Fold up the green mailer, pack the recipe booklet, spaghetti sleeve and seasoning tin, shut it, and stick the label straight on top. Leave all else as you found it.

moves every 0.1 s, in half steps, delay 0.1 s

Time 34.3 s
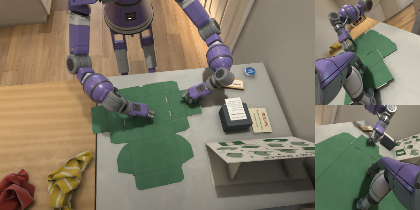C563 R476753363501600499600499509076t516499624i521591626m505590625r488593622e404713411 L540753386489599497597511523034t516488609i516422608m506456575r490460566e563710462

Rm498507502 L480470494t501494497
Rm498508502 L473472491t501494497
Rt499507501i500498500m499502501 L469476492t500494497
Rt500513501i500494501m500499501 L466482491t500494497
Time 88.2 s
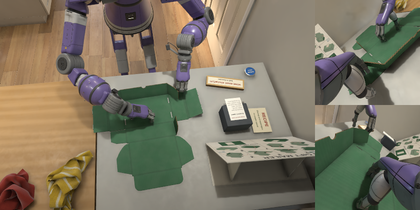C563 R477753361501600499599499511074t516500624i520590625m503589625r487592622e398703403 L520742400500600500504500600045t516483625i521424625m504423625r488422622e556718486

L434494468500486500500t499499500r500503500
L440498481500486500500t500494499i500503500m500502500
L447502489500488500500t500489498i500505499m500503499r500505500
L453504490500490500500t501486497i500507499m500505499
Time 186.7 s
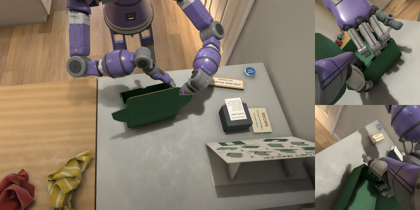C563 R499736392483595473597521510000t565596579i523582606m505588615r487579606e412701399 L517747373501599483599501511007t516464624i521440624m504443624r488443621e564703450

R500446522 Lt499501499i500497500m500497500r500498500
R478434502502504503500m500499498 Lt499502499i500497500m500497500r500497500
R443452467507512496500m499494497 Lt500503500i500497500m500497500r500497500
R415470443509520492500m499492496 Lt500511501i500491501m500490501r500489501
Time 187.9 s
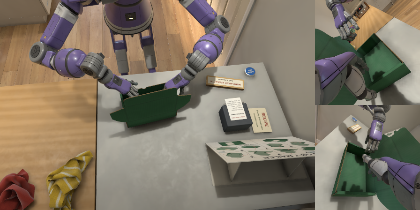C563 R452719371493600494597505478000t565596579i523581605m505584611r487579606e369689410 L516728379506598483593501537060t515490624i521415626m504416625r487416622e571698456

R395500466511522491500e424458551 L521474532514468507500
R419500474507518493500 L519476530513468509500
R459500488 L521476529513468509500
R491500497502502499500 L522474531512468507500
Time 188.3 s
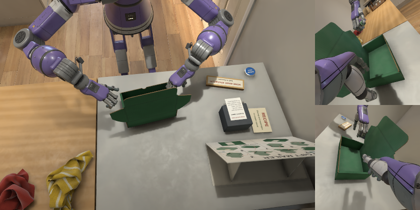C563 R436719366498600500594501467000t565596579i523581605m505584611r487579606e358683419 L521723386503600493581502558060t515491624i521416626m504416625r487416622e575695463

L522474531513468506500
L516482525510474505500
L508492512
L502498503
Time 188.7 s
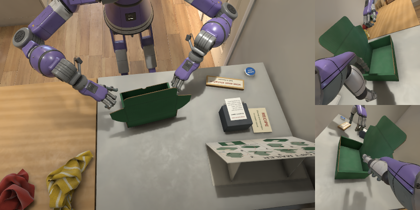C563 R436719366499600500594501467000t565596579i523581605m505584611r487579606e358683419 L524719391500600500570500572060t515491624i521416626m504416625r487416622e578692467

hold
hold
Rt502497502i500501502
Rt511479514i499506511m500502504r500501502
Rt506449532i498515518m500507508r500507508
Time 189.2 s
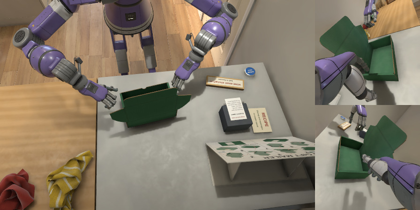C563 R436719366498600500594502467000t566594581i523582607m505585611r487579606e358683419 L524719391500600500570500571060t515491624i521416626m504416625r487416622e579692468

Rt479422541i498518515m499513511r501518513
Rt443416529i499513507m499518510r501520512
Rr501516506
Rt467469498i500504499m500507502
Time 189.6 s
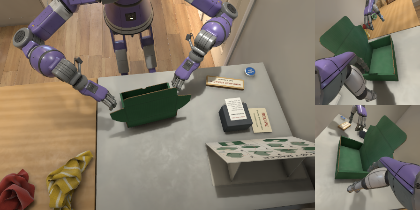C563 R436719366498600500594502467081t536507627i521602625m504603624r487599621e358683419 L524719391500600500570500571060t515491624i521416626m504416625r487416622e579692468

Rt488489497i500503499r500505500
hold
hold
Rr500501500
R498502501
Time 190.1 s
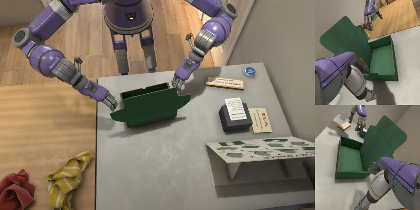C563 R436719366498600500594502467096t515488623i521606624m504606625r488606621e358683419 L524719391500600500570500571060t515491624i521416626m504416625r487416622e579692468

R496502500 B500502500
R490500499 B500504501
R487500499 B500506501
R483500499 B501508502
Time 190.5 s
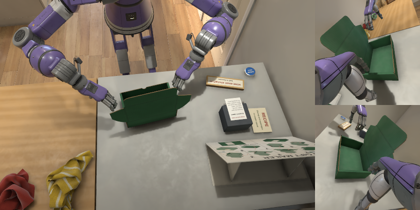C563 R436719366498600500594502467096t515488623i521606624m504606625r488607621e358682420 L526719392500600500570500572060t515491624i521416626m504416625r487416622e580692468

R477500498 B501509502
R473500496500502500500 B501511502
R469500496 B501513503
R470500498 B501514503
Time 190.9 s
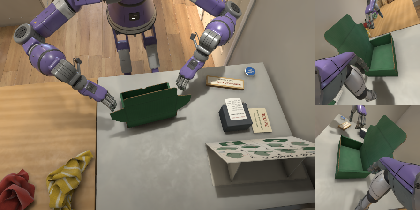C563 R435719366499600500594501467096t515488623i521606624m504606625r488607621e360680422 L530719392500600500569500572060t515491624i521416626m504416625r487416622e583692469

R467500497 B501515503
R462500496500502500500 B501515503
R462500496 B501516504
R463500498 B501516504
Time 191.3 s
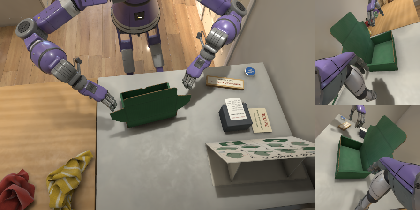C563 R435719366499600500594501467096t515488623i521606624m504606625r488607621e363677425 L537719394500600500569500573060t515491624i521416626m504416625r487416622e590692471

R462500496500502500500 B501516503
R462500496 B501516503
R465500497501502502500 B501516503
R465500497 B501515503
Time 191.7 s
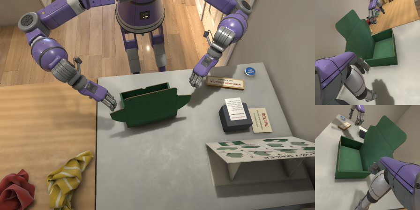C563 R435719366499600500594501467096t515488623i521606624m504606625r488607621e367672429 L545719396500600500568500573060t515491624i521416626m504416625r487416622e596692473

R467500497500502500500 B501514503
R470500498 B501512503
R473502498 B501511503
R476500496 B500510502
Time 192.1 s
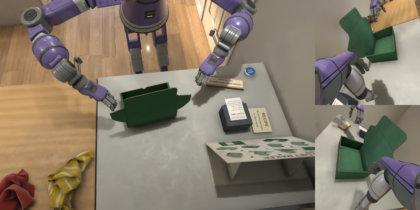C563 R435719366499600500594502467096t515488623i521606624m504606625r488607621e371668432 L551719397500600500567500574060t515491624i521416626m504416625r487416622e603692475

R482500497 B500508501
R487500499 B500506501
R490500499 B500504501
hold
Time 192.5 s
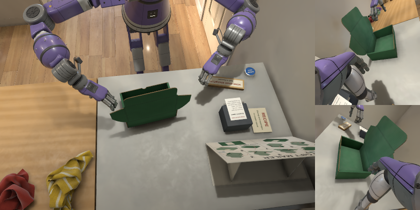C563 R436719366499600500594502467096t515488623i521606624m504606625r488607621e374666433 L555719398500600500567500574060t515491624i521416626m504416625r487416622e606692477

R498500501500502500500
hold
hold
hold
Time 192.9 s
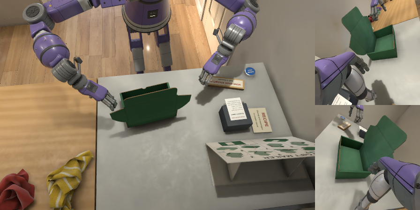C563 R435719367499600500594502466096t515488623i521606624m504606625r488607621e374665434 L555719398500600500567500574060t515491624i521416626m504416625r487416622e606692477

hold
Lt500503500i500496499m500499500
Lt500515499i500482496m500489499r500494500
Lt498530494i500467489m500477495r500481497
Lt499537486i500466487m500467490r500468491
Lt499529485i500473486m500470488r500467488
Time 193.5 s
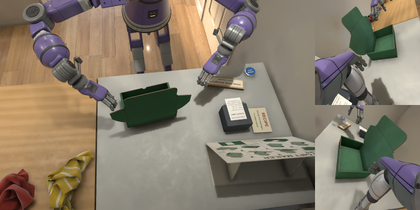C563 R435719367499600500594502466096t515488623i521606624m504606625r488607621e374665434 L555719398500600500567500574096t514520619i521384616m504392620r487396618e607692477

Lt501516487r500474486
Lm500488492r500485490
Lt501502497r500493495
L502500499t501499501i500501501m500498499r500500501
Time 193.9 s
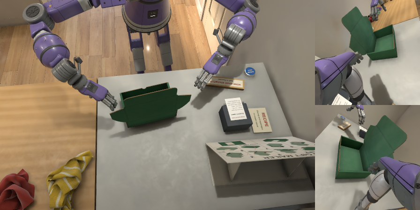C563 R435719367499600500594502466096t515488623i521606624m504606625r488607621e374665434 L555719398500600500567500574096t515536607i521370607m504371609r487370605e607692477

L528504484500490500500r500501502
L563512462500478500500t500499501
L588516448500472500500
L595516444500470500500
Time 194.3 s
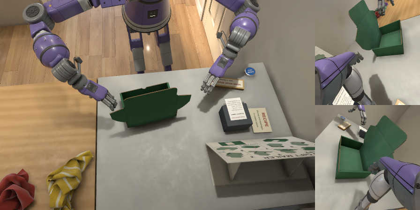C563 R435719367499600500594501466096t515488623i521606624m504606625r488607621e374665434 L566721392500600500557500582096t515535608i521372609m504371610r487371607e607691477

L591516446500470500500
L593516445499468498500
L591514446499468498500
L593516445499468498500
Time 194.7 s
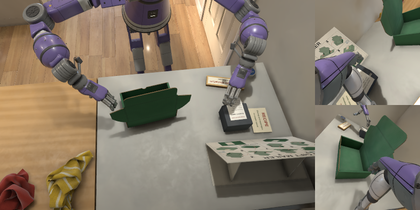C563 R435719367499600500594502466096t515488623i521606624m504606625r488607621e374665434 L583724381500600501540500592096t515535608i521372609m504371610r487371607e606691474

L593516445499468498500
L593516445499470498500
L590514444499470498500
L590516444499470498500
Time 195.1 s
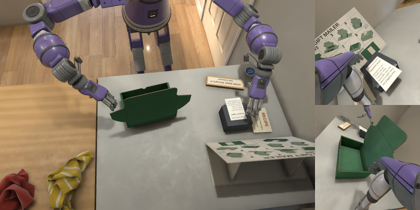C563 R435719367498600500594502466096t515488623i521606624m504606625r488607621e374665434 L606727368499600501515499599096t515535608i521372609m504371610r487371607e603691463

L583522449499470498500
L575534454498472497500
L550558470498482497500
L525582484
